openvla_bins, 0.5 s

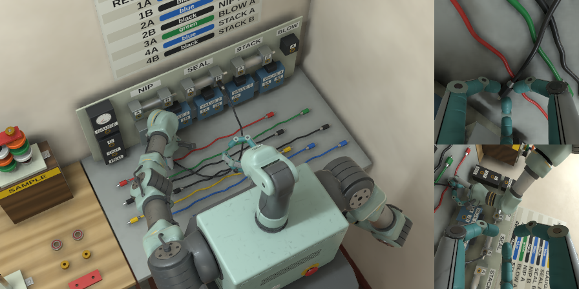R 24 18 1757, -89 -39 24, 8 -64 -77, 29, tips 0 -23 133, 19 11 132, -19 12 132. L -171 42 2017, -3 44 90, 34 85 -41, 24, tips 0 21 131, 17 -10 133, -17 -10 133. Base. Camera 1761, -1 -51 -86

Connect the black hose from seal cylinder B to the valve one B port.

128 128 128 128 128 128 53 128 128 128 128 128 128 128 128 128 130 127 130 128 128 128 35 128 128 128 123 131 127 131 130 127 128 128 128
